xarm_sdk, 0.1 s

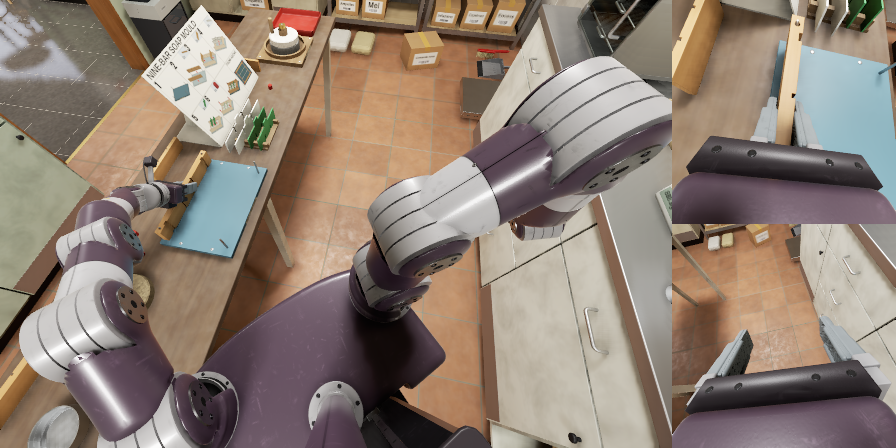R 98 -585 232, 49 -64 -60, -77 -64 6, 94. L 690 69 51, 50 -51 -70, -71 -70 1, 22. Base. Camera -5 -37 771, 39 -26 -88, -56 -83 0
right.set_servo_cartesian([98.3, -584.8, 232.2, 174.4, -53.2, -45.9])
right.set_gripper_position(850)
left.set_servo_cartesian([689.6, 68.7, 51.4, 179.5, -45.8, -44.9])
left.set_gripper_position(198)
base.move(0.0, 0.0, 0.0)

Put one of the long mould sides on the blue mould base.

right.set_servo_cartesian([98.3, -584.9, 232.2, 174.5, -53.3, -45.9])
left.set_servo_cartesian([688.9, 69.0, 46.4, 179.5, -45.8, -44.7])
left.set_gripper_position(0)
